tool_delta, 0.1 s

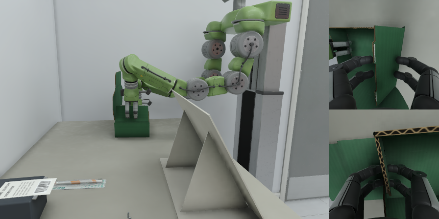R -162 359 1367, -2 100 -1, 2 -1 -100, 0, tips 18 -1 135, 18 12 135, -18 7 136, -18 -7 136. L -152 254 1133, -2 94 33, 7 33 -94, 44, tips 18 30 131, 18 -30 130, -18 -30 130, -18 30 131. Base. Camera 364, 0 20 98, 100 -1 0

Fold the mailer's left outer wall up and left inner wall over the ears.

R504498520501502500500t500508495i500493501m500492498r500508498 L498501482502500500498t500498500i500500500m500500500r500500500
